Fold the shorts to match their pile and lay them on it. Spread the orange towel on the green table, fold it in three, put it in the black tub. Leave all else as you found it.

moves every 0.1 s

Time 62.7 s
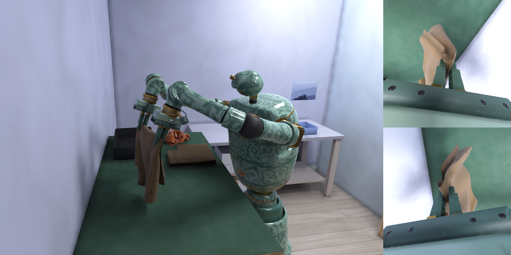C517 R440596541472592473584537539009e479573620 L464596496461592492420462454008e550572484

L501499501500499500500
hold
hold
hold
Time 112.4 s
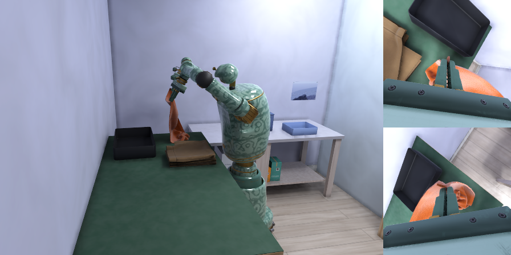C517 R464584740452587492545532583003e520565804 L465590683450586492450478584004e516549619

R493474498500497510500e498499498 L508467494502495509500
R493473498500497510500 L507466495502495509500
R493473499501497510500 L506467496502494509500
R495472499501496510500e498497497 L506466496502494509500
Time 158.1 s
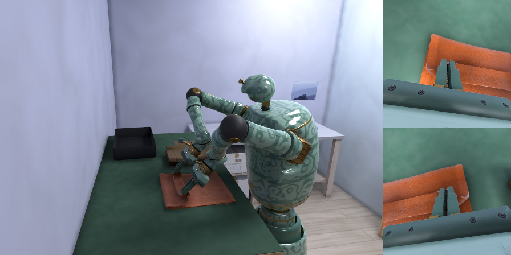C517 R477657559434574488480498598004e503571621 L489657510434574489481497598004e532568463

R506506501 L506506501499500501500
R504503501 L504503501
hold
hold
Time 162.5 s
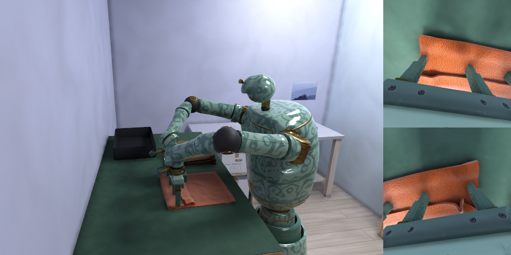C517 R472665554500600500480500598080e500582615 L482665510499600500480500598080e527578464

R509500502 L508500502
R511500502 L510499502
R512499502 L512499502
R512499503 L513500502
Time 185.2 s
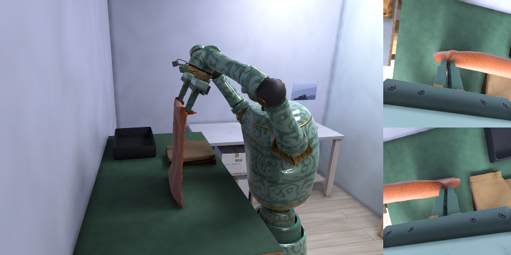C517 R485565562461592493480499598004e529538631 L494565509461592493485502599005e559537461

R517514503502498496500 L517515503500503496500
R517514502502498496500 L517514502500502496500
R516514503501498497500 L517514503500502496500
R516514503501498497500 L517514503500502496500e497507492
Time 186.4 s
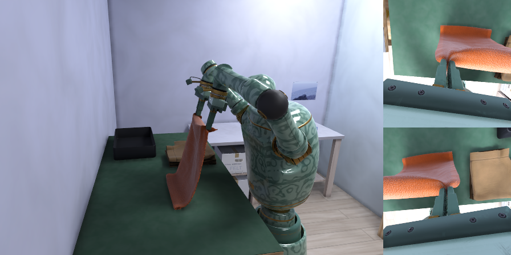C517 R506584565475597495470497595004e526543639 L515584513475597495495504600005e558544451

R517513503501498497500 L517514502500502496500
R517513503502498497500 L517514502500502496500
R516513503502499497500 L517513503500502497500
R515512503501499497500 L515511503500501497500
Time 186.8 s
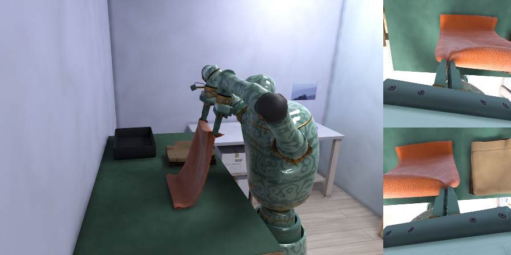C517 R513590567479598497468496595004e525545641 L522590514480598496498504600005e557547449

R513510503500499497500 L513510502501501497500
R509507502500499498500 L509507501
R505504501 L506504500500501499500
R503501501
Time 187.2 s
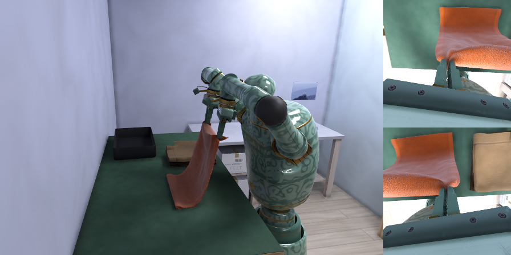C517 R517594567482598497467497594004e524547642 L526594515482598497499503600005e557548448

hold
hold
hold
hold
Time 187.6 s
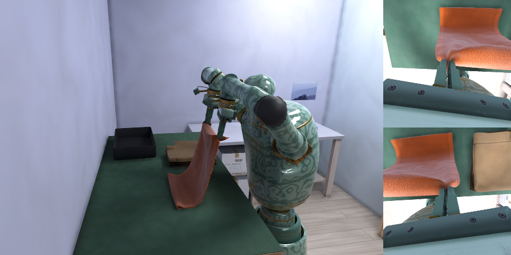C517 R517594567482598497467497594004e524547642 L526594515483598497500503600005e557548448

hold
hold
hold
hold
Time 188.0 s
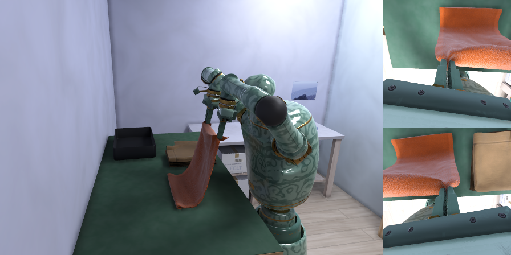C517 R517594567482598497467497594004e524547642 L526594515483598497500503600005e557548448

hold
hold
hold
hold
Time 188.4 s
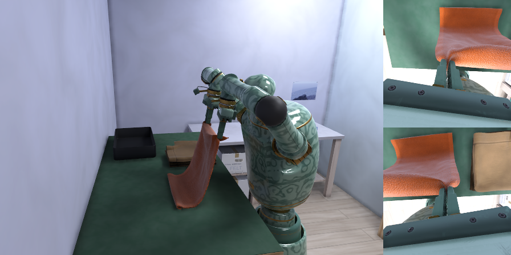C517 R517594567482598497467497594004e524547642 L526594515483598497500503600005e557548448

R499497500 L499497500
R497495499 L497494500500499501500
R494491499500501501500 L494490499
R491486498500501503500 L491486498500499502500
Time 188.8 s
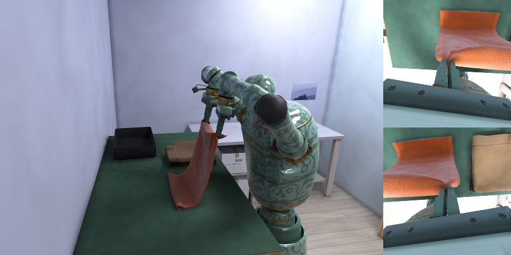C517 R515591567482598497468497595004e524546641 L524591514482598497499503600005e557547449

R489483497499501503500 L489483498499498504500
R487481497499502503500 L487481498499498504500
R486480498499502504500 L486481499500498504500
R485481497499502504500 L485481498500498504500
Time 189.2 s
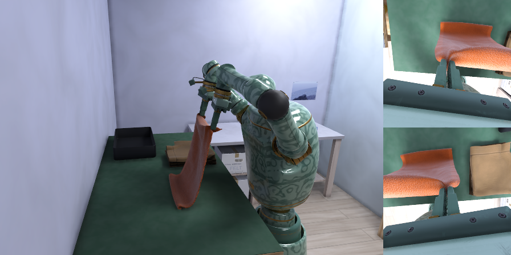C517 R509583566477597496470497595004e527543640 L518583514476597496495503600005e559544451

R485482497499502503500 L485481498500498504500
R485481497499502504500e501497494 L485481498500498503500
R485481497499502504500e498499493 L485482498500498503500
R484483497499502503500e499498493 L485482498500498504500
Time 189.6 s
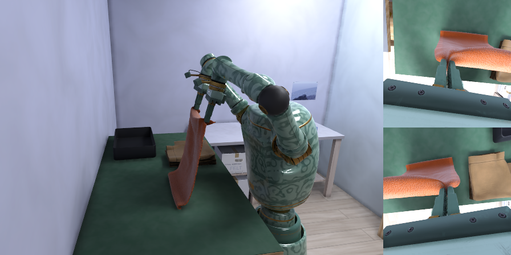C517 R502575564472596495473497596004e527541637 L511575512472596495492503600005e560541454

R484483497499502503500 L484482497500498504500
R484482497499502504500 L484483497500498504500
R484483497499502504500 L484483498500498505500
R484483497498503504500 L483483498500497505500
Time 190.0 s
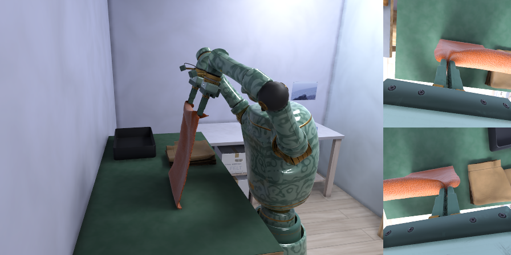C517 R495567563467594495477498597004e528539634 L504567511467594494489502599005e560539457

R483483497498503504500 L483484498500497504500
R483484497498502504500 L483484497500498504500
R482484496498503504500 L482484497501497504500
R482484496498503504500 L482484497501497504500
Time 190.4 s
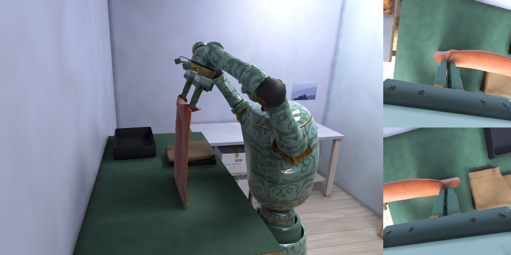C517 R487560562462592493481499598004e529537630 L496560510462592493484501599005e559537461

R482484497498503504500 L482484497500497505500
R482485497498502504500 L482485497500497505500
R484486497499502504500 L484486498501498504500
R486489497499502503500 L486489498500498503500
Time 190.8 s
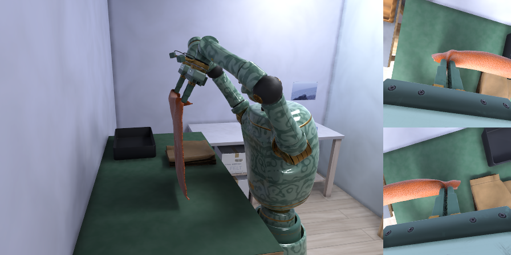C517 R479554560457590493484501599004e529536625 L488554509457590492481499598005e558536466

R490492498499502502500 L490492498
R495495500 L494494499500499502500
R498497500
R500498500500500501500
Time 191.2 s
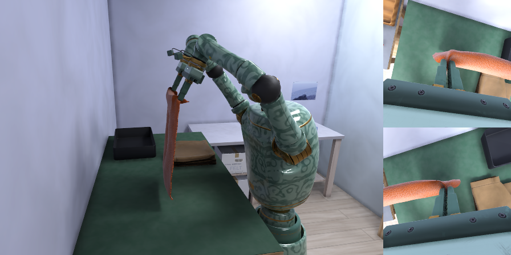C517 R476553560456590493485501599004e529536623 L485552508455589492480499598005e557535468

hold
hold
R501500500
hold
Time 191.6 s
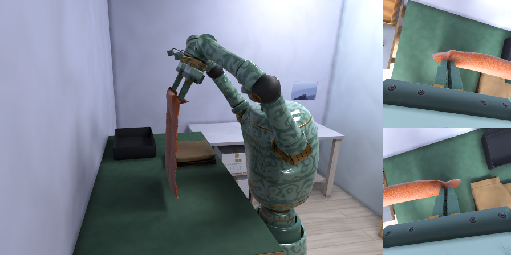C517 R476553560456589493485501599004e529536623 L486552508455589492480499598005e557535468

hold
R501499500499501500500
hold
R501499500500500500500
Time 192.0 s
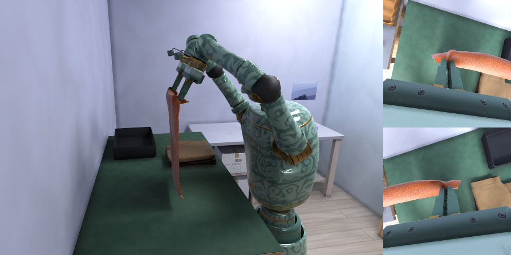C517 R476553560456589492486502599004e529536623 L486553508455589492480499598005e557535468

hold
hold
hold
hold
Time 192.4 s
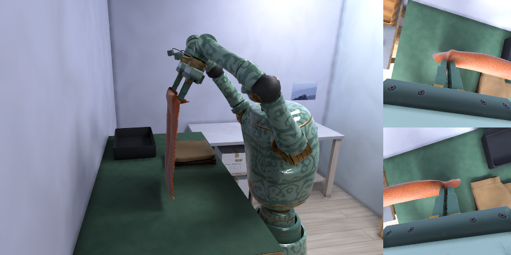C517 R476553560456589492485501599004e529536623 L486553508455589492480499598005e557535468

hold
hold
hold
hold
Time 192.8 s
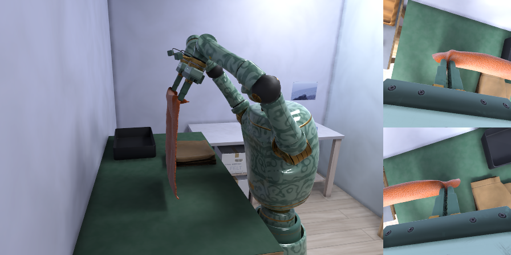C517 R476553560456589492485501599004e529536623 L486553508455589492480499598005e557535468

hold
hold
hold
hold
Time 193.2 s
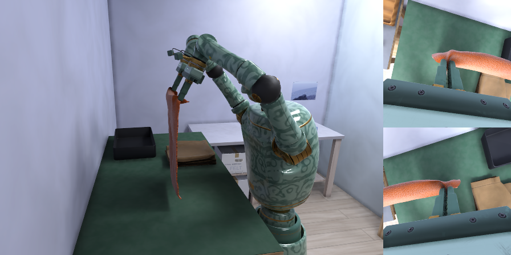C517 R476553560456589492485501599004e529536623 L486553508455589492480499598005e557535468

hold
R501501501 L501501501
R501504501 L501504501
R502507501 L503507500500500499500
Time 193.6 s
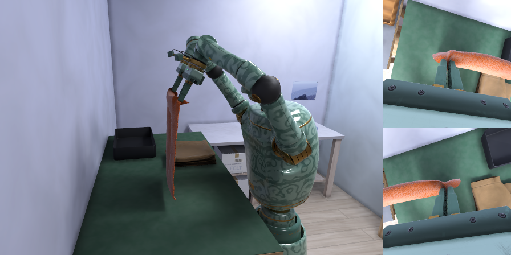C517 R477554560456589492485501599004e529536623 L486554508456589492479499598005e557536467

R504510501 L504510500500501499500
R506510501500499499500 L506510501501501499500
R508510502501499499500 L508510502500501499500
R510508502501499498500 L510508502500501498500
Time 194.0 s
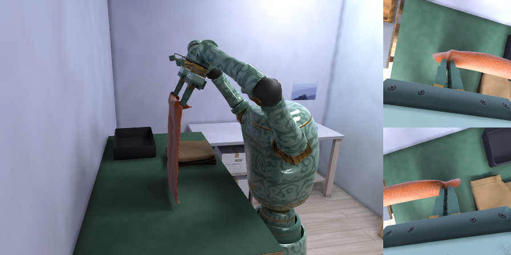C517 R479559561457590493484501599004e528537627 L488559509457590492481499598005e557537464

R512505502501498498500 L511505502500502498500
R514503503501498498500 L514503502499502498500
R515502503502498498500 L516502502499502497500
R516502503502498497500 L517502503500502497500
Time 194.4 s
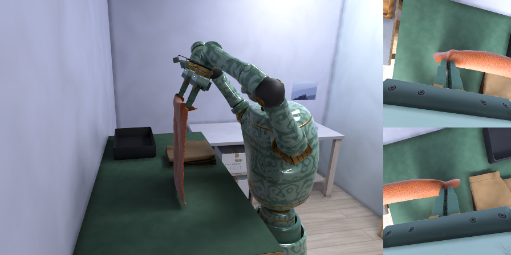C517 R485560562460591493481499598004e529537629 L494560510460591493484501599005e559537462

R516503502 L516503503500502497500
R516504502501499498500 L515504502
R515504503501498498500 L515503502500501498500
R515504503501498497500 L515503502500502497500
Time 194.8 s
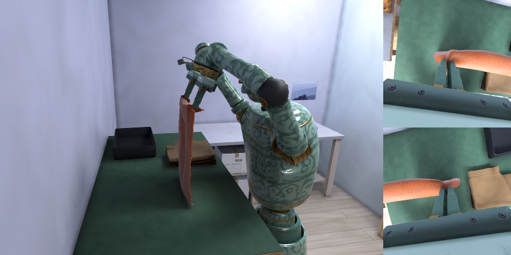C517 R491562563463593493478498598004e530537632 L501562511463593494487501599005e561537460

R514504503 L514504503500502497500
R513504502501499498500 L513504502500501498500
R511503502501499498500 L511504501499501498500e498503496
R508502502 L508503501e495504497
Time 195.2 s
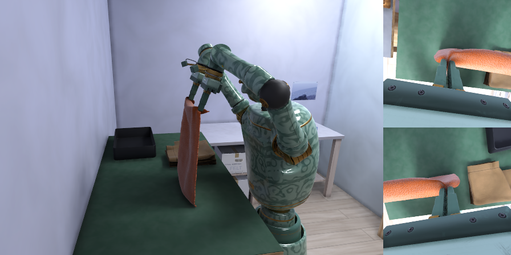C517 R497564564466594494477498597004e531537633 L506564511466594494489502599005e561537458

R505501501 L504501501e496504498
R502501500500499499500 L502500501
R501500500
hold
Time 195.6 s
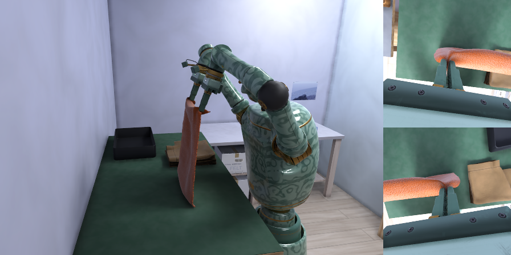C517 R497564564467594494476498597004e530537634 L506564512466594494489502599005e560539458

hold
hold
hold
hold
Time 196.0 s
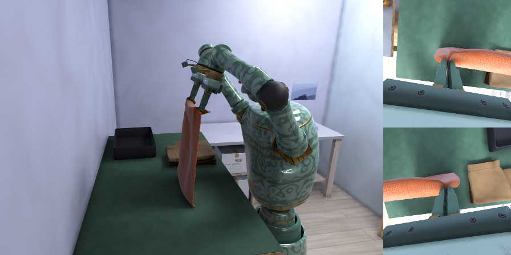C517 R497564564467594494476498597004e531537634 L506564512466594494489502599005e560538458

hold
hold
hold
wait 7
R499497500500501501500 L500497500
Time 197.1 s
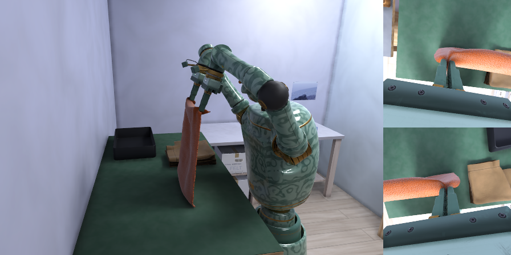C517 R497564564467594494476498597004e531537634 L506564512466594494489502599005e560538458

R498494499 L498495500501500501500
R495490498499501502500 L495490499501499502500
R492486498499502503500 L492486499500497503500
R490484498498503504500 L490484499500497504500
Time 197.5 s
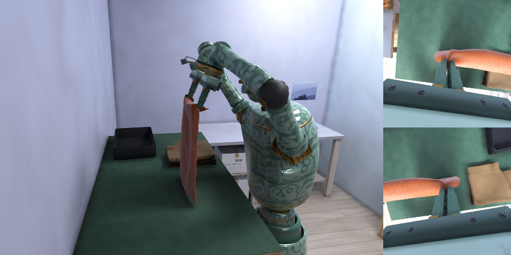C517 R495560563464593494479498598004e532536632 L504560511464593494487501599005e561537460

R489483498498504504500 L488483499501497504500
R488484497498504504500 L487485498501497504500
R486487496498504504500 L486488498501496505500
R486492497498503504500 L486492499501497505500
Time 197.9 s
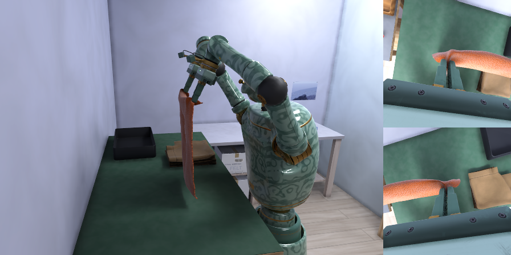C517 R489554562459591493484500599004e533534628 L498554511459591493482499598005e560535463

R486496497498503505500 L486496498500497505500
R485498497498502505500 L485498498500498505500
R485499497498502504500 L485498498501499505500
R485499497498502504500 L485499498501498505500
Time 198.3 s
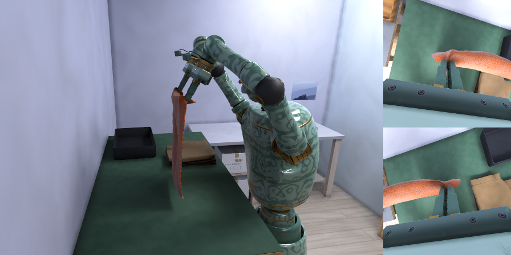C517 R482553560453588492488502599004e531535627 L491553510453588493479497598005e558536464

R484499496498501505500 L485499497501498505500
R484499497498501505500 L484499498500498505500
R484499497498502504500 L483499498500498505500
R483499497498502504500 L483499498501499505500
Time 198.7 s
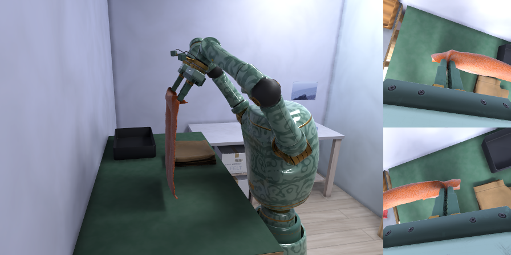C517 R475553559447584491490504599004e529536625 L484553508447584491476495597005e556538464

R483499497498502504500 L483498497501499505500
R483499496498502505500 L483499497501498505500
R483498497497501505500 L482499497500498505500
R482499497497501504500 L482499497500498505500
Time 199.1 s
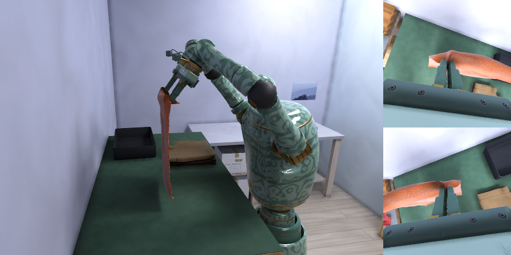C517 R467553557442580489492507599004e526538624 L476553507442581491475492596005e553539465

R481499497498502504500 L482499497501498504500
R481499496498502505500 L481499497501499505500
R481499496498502505500 L481499497500499505500
R481499497498502504500 L480499497500498505500
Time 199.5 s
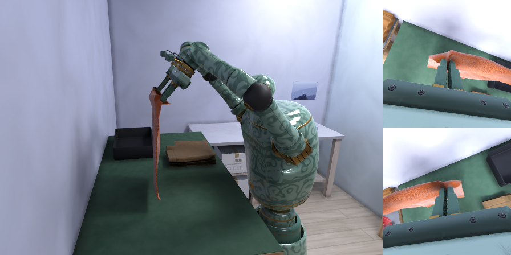C517 R458553556437576489494510599004e524540621 L467553505437577490473490596005e550541467

R480499497498501504500 L480499497501498505500
R479500497498501505500 L480500496501498505500
R479500497498502505500 L479500496500498505500
R479500497498502505500 L479500496500499505500
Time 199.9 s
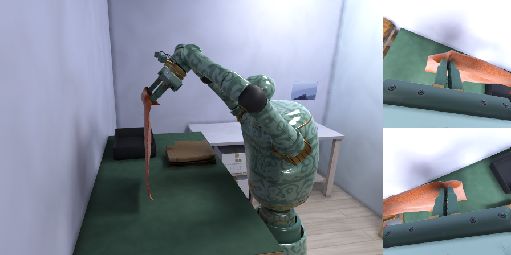C517 R449553554432572488496512599004e521543618 L458553504432572489471488595005e546544469

R479499496498501505500 L479500496501499505500
R481499496498501504500 L480499496501498505500
R484500498498501503500 L483500497500498504500
R489500499499501503500 L489499499500499503500
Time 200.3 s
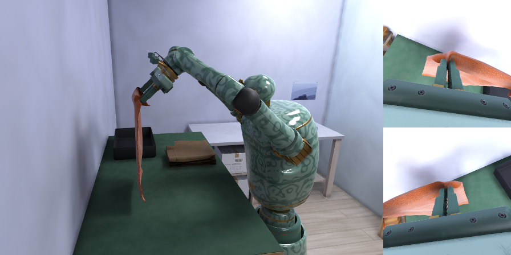C517 R440553553428568488497514599004e518545614 L449553502428568487470485594005e542546471

R493499499499501502500 L494499500
L498499499
hold
hold
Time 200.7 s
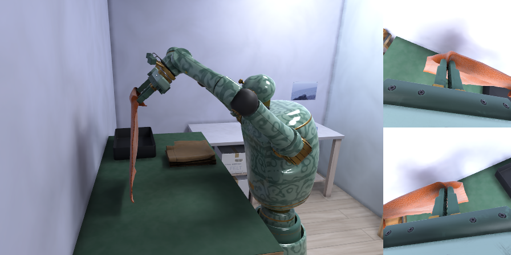C517 R438553553426567488497515599004e517546613 L447553502427567487470485594005e541547472

hold
hold
hold
hold
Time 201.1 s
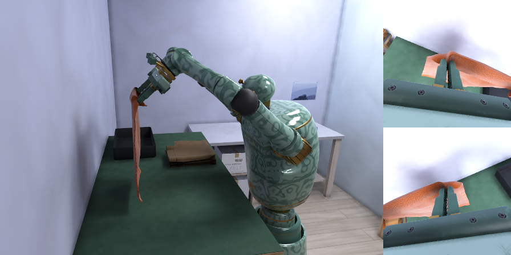C517 R438553553426567488497515599004e517546613 L447553502427567487470485594005e541547472

hold
hold
hold
hold
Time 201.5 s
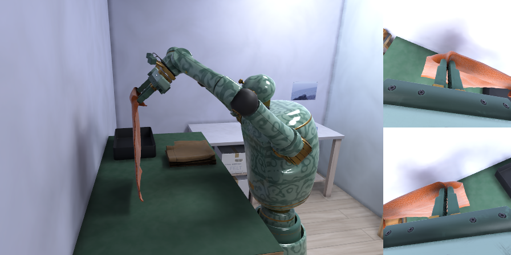C517 R438553553426567488497515599004e517546613 L447553502427567487470485594005e541547472

hold
hold
hold
hold
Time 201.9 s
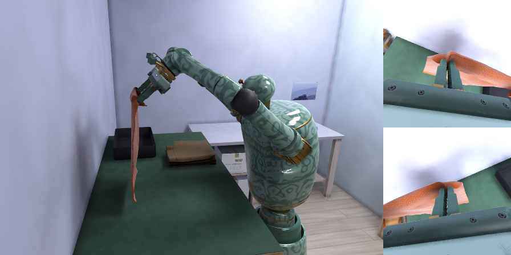C517 R438553553426567488497515599004e517546613 L447553502427567487470485594005e541547472

hold
hold
hold
hold
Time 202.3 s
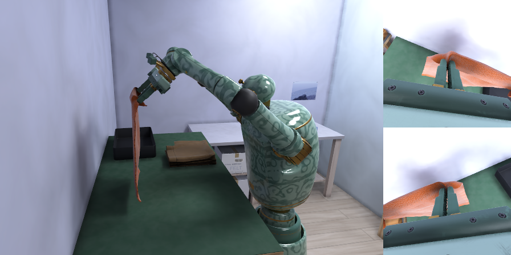C517 R438553553426567488497515599004e517546613 L447553502427567487470485594005e541547472

hold
hold
hold
R541510507503498493500e507494524 L541509507500502493500
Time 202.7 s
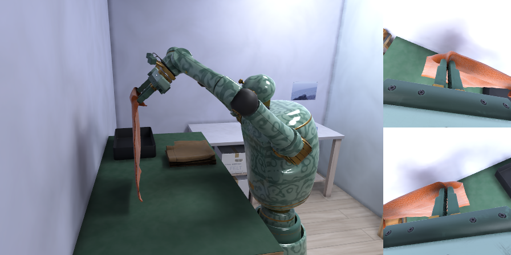C517 R438553553426567488497515599004e517546613 L447553502427567487470485594005e541547472

R582521514506495486500e516488544 L582520514499504486500
R601525518508494484500 L601525516498505482500
R602542518510492479500 L602542516497508477500e526497469
R597560518511490476500 L598559515497510474500e515507471
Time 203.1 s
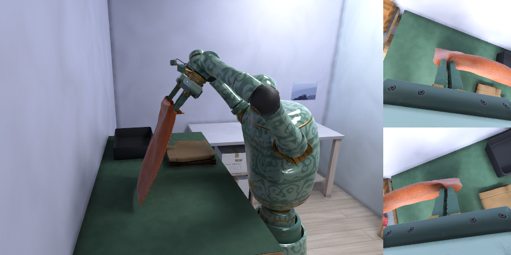C517 R477566559444582489490506599004e524542632 L486566509444582491476494597005e554543457

R586561517511489477500 L587561513498511475500
R574552515509490480500 L575552511498510478500
R559539511507492483500 L560538509499508482500
R545527509505494486500 L546527507500506485500
